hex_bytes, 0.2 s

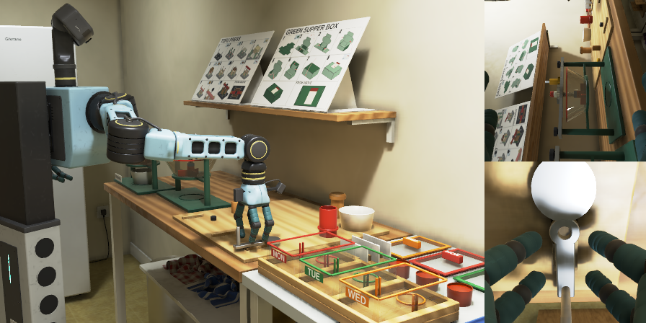R 24 399 1296, -1 100 -1, 47 0 -88, 34, tips 18 -25 131, 19 25 131, -19 25 131, -19 -25 131. L -636 292 1850, 88 -3 -48, 4 100 1, 112, tips 19 66 131, 19 -66 131, -19 -66 131, -19 66 131. Base. Camera 448, 0 16 99, 100 1 0

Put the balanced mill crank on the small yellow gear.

7FC7FC887800800800B1F800800800800800800800800800800800800800800800800800800000800800800800800800800800800800800800800800800
